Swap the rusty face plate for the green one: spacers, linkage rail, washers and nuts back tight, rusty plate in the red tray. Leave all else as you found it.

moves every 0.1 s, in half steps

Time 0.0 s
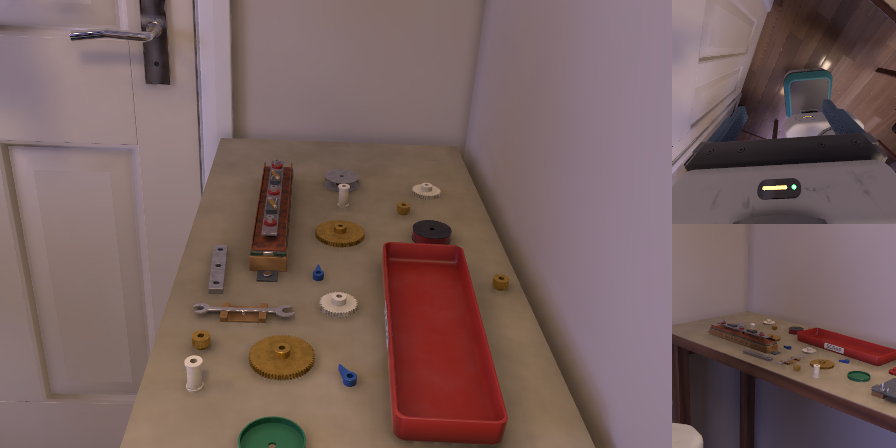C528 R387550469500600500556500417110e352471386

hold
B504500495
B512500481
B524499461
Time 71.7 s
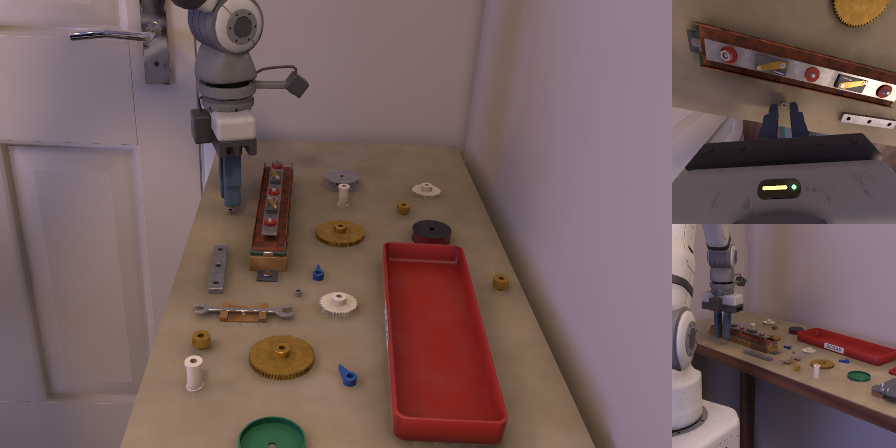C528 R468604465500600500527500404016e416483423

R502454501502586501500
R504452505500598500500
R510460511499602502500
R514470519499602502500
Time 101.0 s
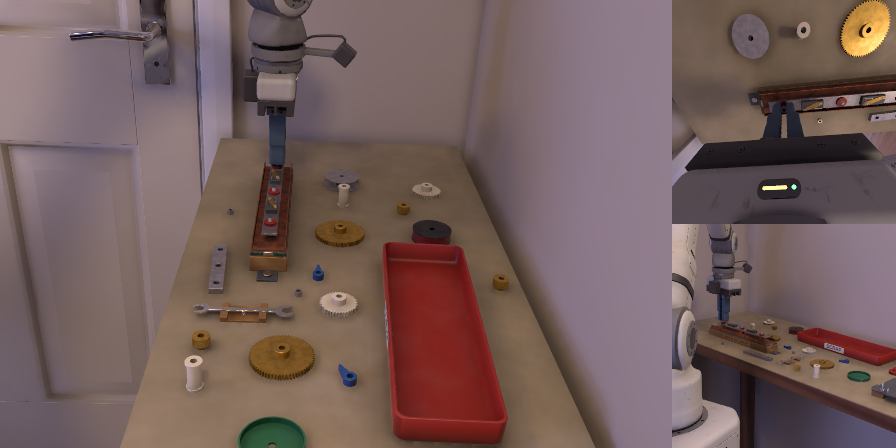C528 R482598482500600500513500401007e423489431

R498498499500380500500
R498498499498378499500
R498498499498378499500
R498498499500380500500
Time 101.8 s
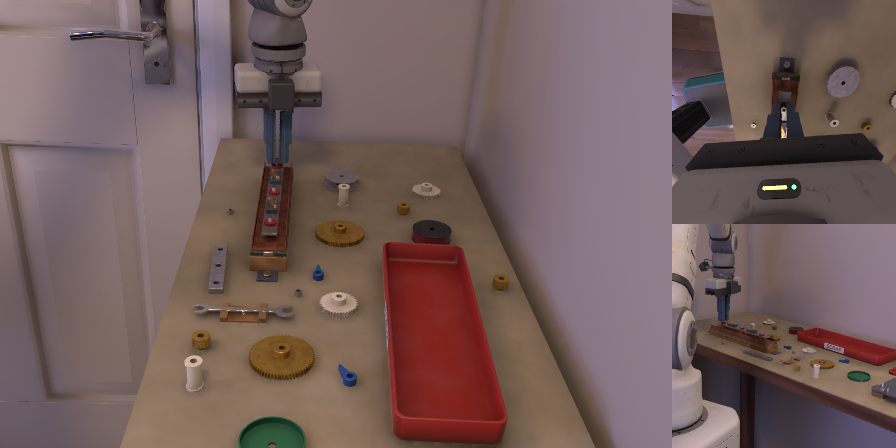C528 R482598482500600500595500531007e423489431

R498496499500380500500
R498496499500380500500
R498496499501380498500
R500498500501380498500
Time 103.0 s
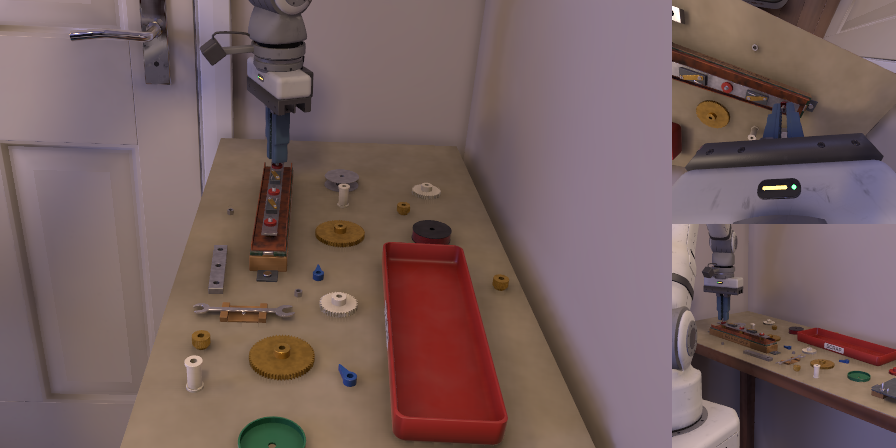C528 R482597482500600500454500589007e423489431

R500488500500506500500
R502478504500514500500
R512480526500532500500
R522488552500550500500
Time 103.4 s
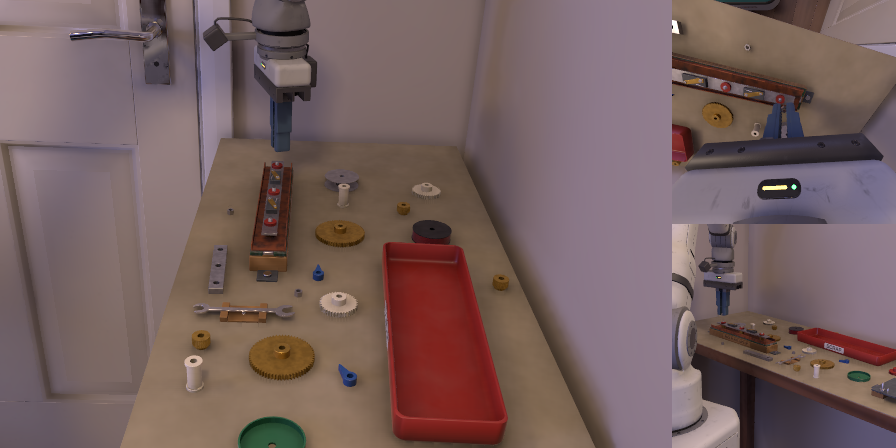C528 R484593485500600500469500595007e423489431

R531498574500564500500
R536502582500572500500
R535520579500582500500
R529542566500588500500
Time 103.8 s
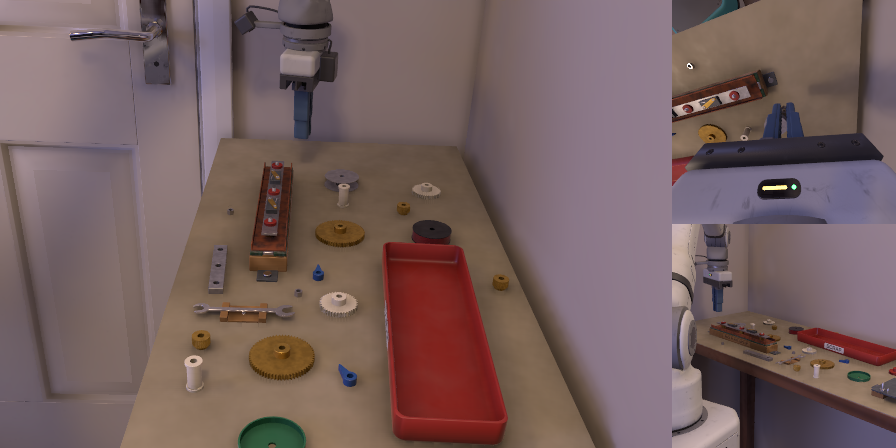C528 R491596502499600500523501597007e430499441

R516560538501578498500
R506564513501560498500
R500554500501538498500
R500538500500518500500
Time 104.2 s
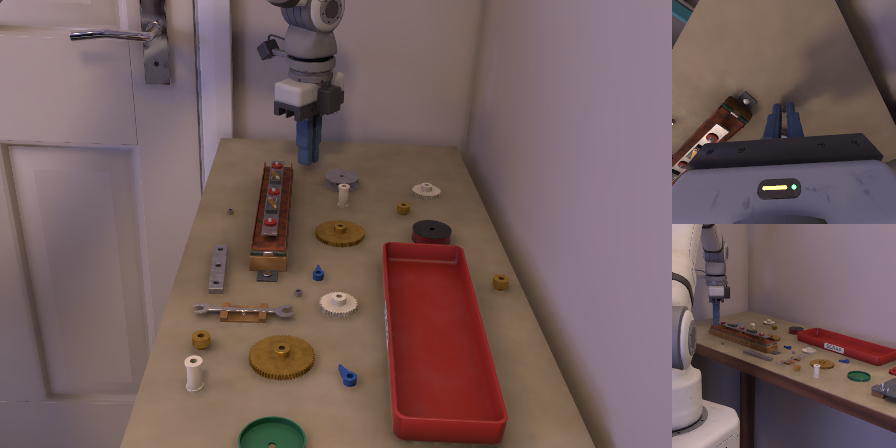C528 R493608505500600500558500581007e434506447

R498518499
hold
hold
hold
R500500500500500500519
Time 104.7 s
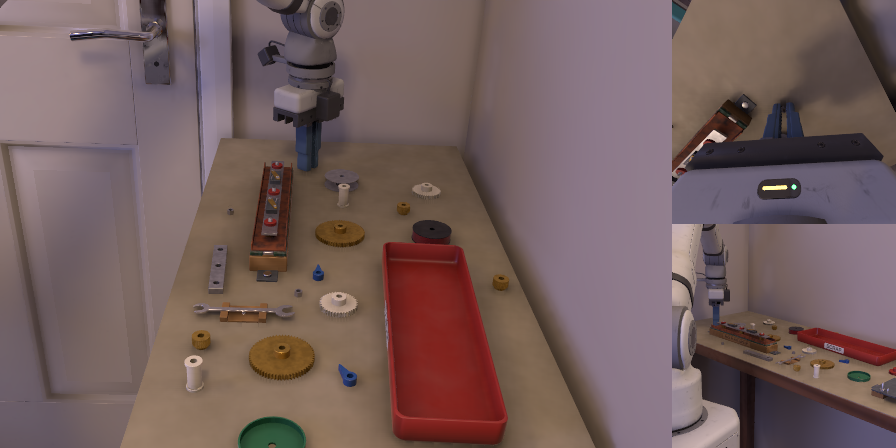C528 R492609505500600500559500581007e435507448

hold
hold
hold
hold
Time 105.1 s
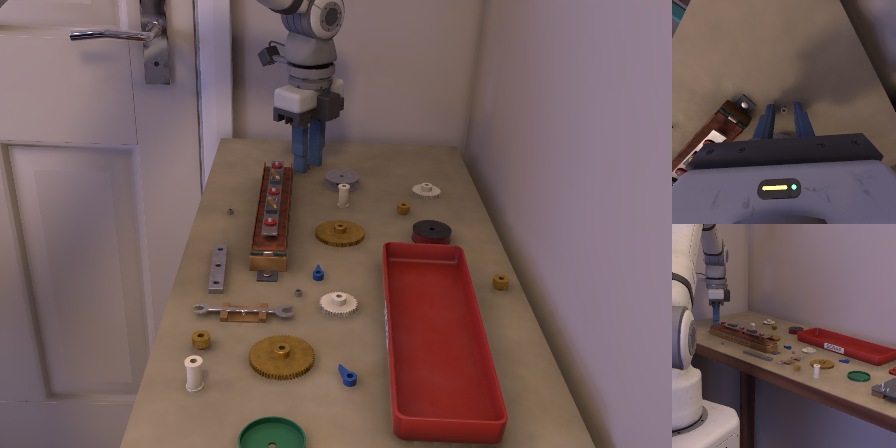C528 R492610505500600500559500581026e435507448

hold
R500496500
R500484500500502500500
R500470500500506500500
R500450500500516500500
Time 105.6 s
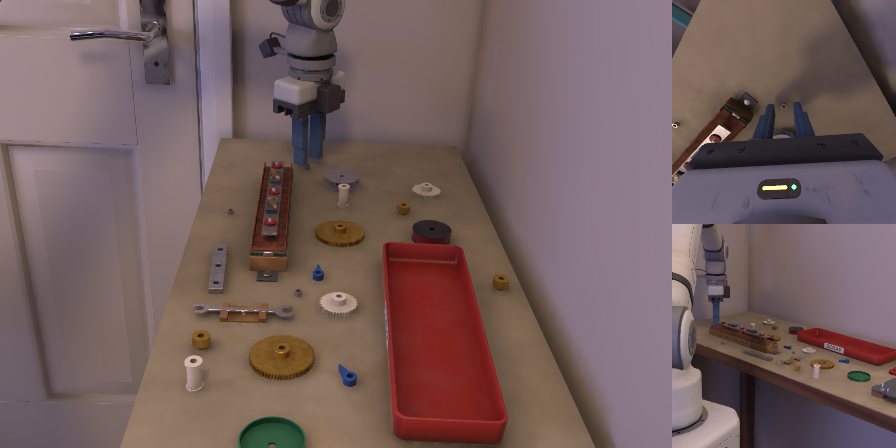C528 R492605505500600500561500579026e434506447

R499438494500526500500
R496438481500532500500
R491450461500536500500
R486470439500538500500
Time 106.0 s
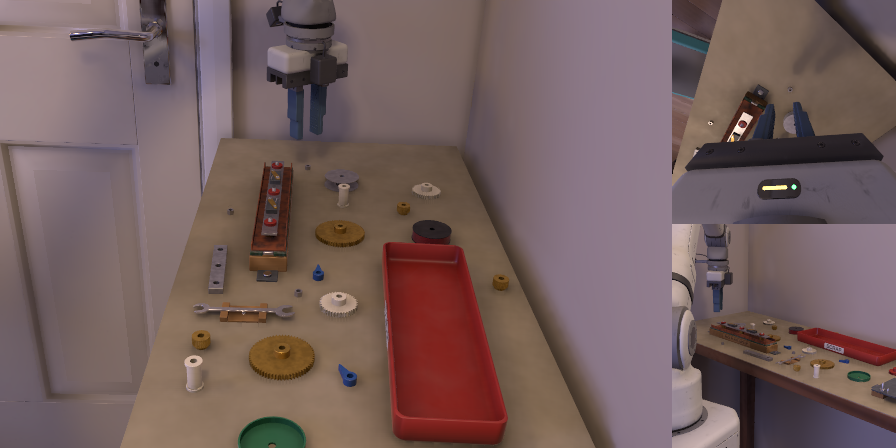C528 R491594499500600500578500562026e430499442

R484488421500538500500
R482498413500538500500
R481500410500538500500
R480500409499538502500
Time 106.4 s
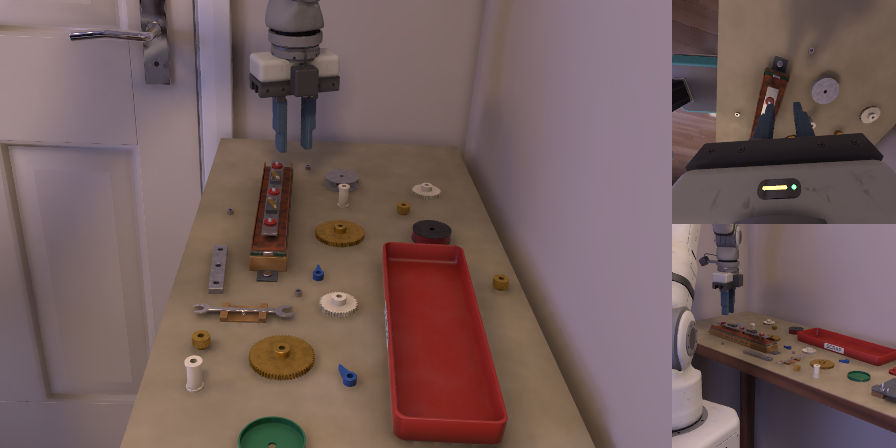C528 R488594484500600500591499541026e425490431

R480498409499538502500
R480500412500538500500
R482502417500536500500
R486516439499532502500
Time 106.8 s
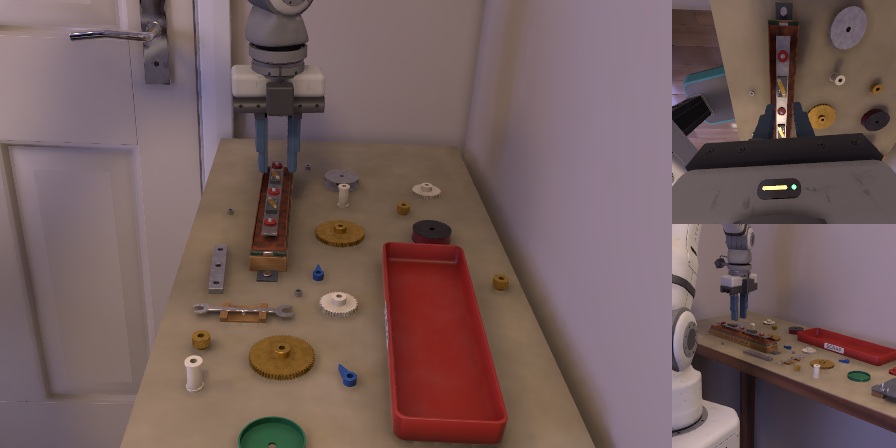C528 R483594463500600501599500512026e420484421

R493532467499526502500
R498536489
R500528496498504499500
R501516498
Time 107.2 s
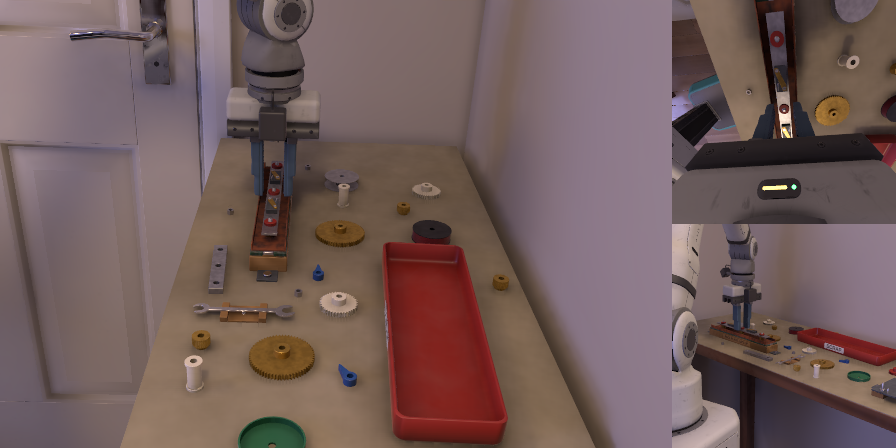C528 R483600460500600500600500503026e422484421

R500506500500500500500
hold
hold
hold
R500500500500500500474
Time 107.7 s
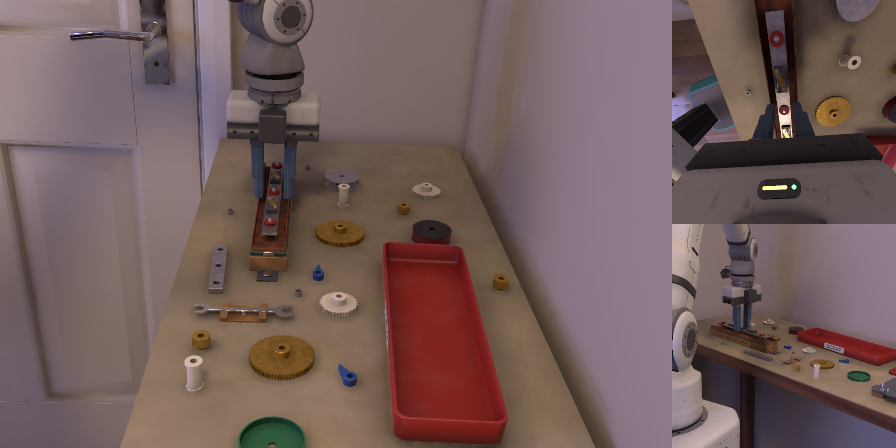C528 R483601461500600500600500503026e422485421

hold
hold
hold
R500498500
R500490500
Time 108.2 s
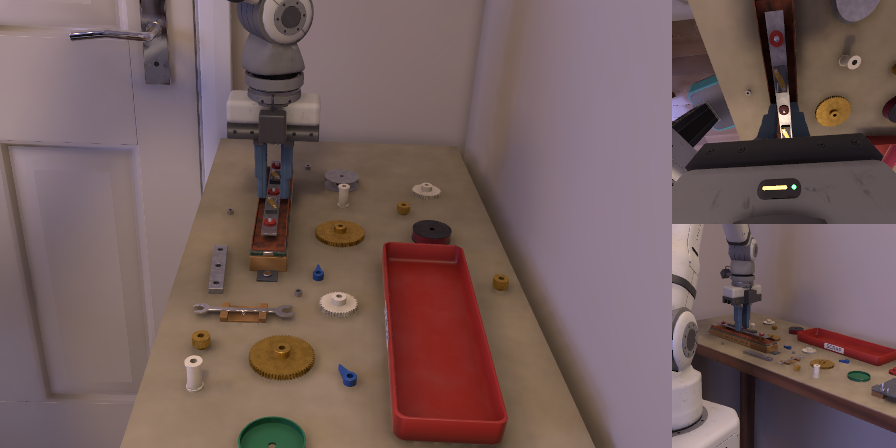C528 R483601461500600500600500503018e422485421

R500478500
R500468500
R505464503
R527472517
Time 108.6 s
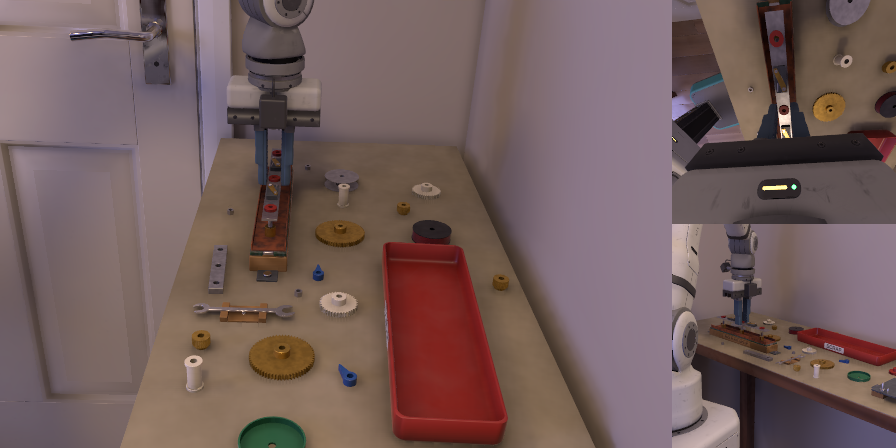C528 R483595461500600500600500503018e420483420

R552486530
R567498540
R572500543
R572498543
